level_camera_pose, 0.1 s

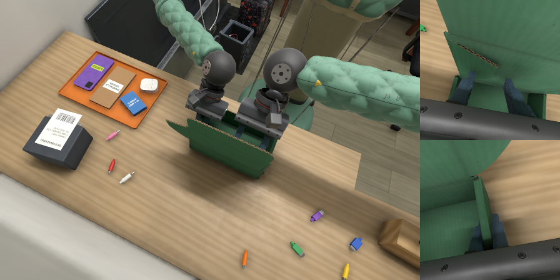R 1 654 327, -24 85 -47, -91 -2 42, 9. L 119 538 220, -26 82 -51, -90 -2 43, 50. Base. Camera 677, 5 91 42, 100 -6 0
R500664332476585453409498542009 L530634305474582449410498543050 B500500500

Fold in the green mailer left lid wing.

R500665332475584452409497541007 L531635305474582449410498543050
